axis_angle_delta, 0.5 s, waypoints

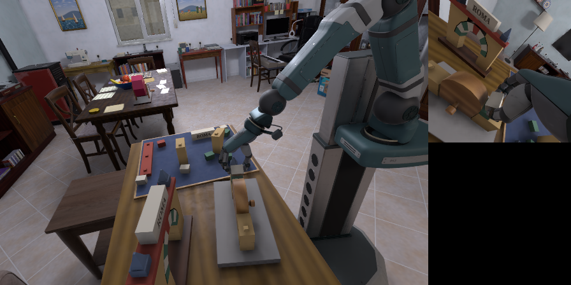R 133 -531 152, 9 -1 -100, -2 -100 1, 35, tips 16 20 124, 21 70 126, 4 70 126. Base. Camera 658 -592 589, -85 0 -53, 5 99 -9

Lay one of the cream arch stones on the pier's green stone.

position: 0.5 0.0 -1.1; rotation: -0.70 -0.69 -0.19 0.4; gripper: 2.0; thumb: 0.1 1.6 -0.3; index: 0.0 -1.1 -0.3; middle: 0.0 -0.6 -0.2
base: 0.0 0.0 0.0
